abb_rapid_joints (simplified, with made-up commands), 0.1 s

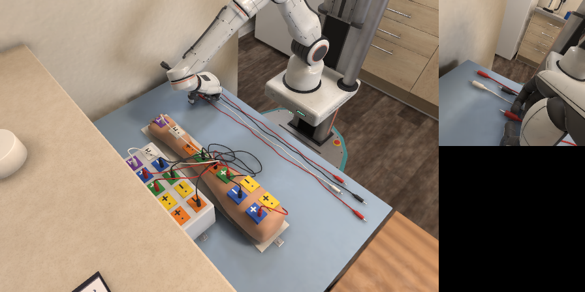R joints 13 29 99 -55 106 144, 470 -217 0, 1 -27 -96, -100 -3 0, 8, tips 25 46 154, 25 88 157, 8 62 105, -14 57 94, -30 56 85. Torso joints 361. Base. Camera 1013 553 860, -39 -48 -79, -74 67 -3
MoveAbsJ [13.0,28.6,98.7,-54.6,106.0,144.4], v10, fine, tool0;
g_MoveTo 7.5;
Set_thumb [24.7,46.0,154.2];
Set_index [25.2,87.9,156.7];
Set_middle [8.5,61.8,105.0];
Set_ring [-14.0,57.1,93.5];
Set_little [-30.5,55.9,84.5];
Set_torso [361.4];
Set_base [0.0,0.0,0.0];

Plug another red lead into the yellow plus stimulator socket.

MoveAbsJ [13.1,28.2,99.6,-54.1,104.9,145.0], v40, fine, tool0;
g_MoveTo 7.6;
Set_thumb [24.8,45.6,154.6];
Set_index [25.1,87.4,156.7];
Set_middle [8.3,61.6,105.1];
Set_ring [-14.0,57.1,93.7];
Set_little [-29.9,55.9,84.1];
Set_base [0.2,0.0,0.0];
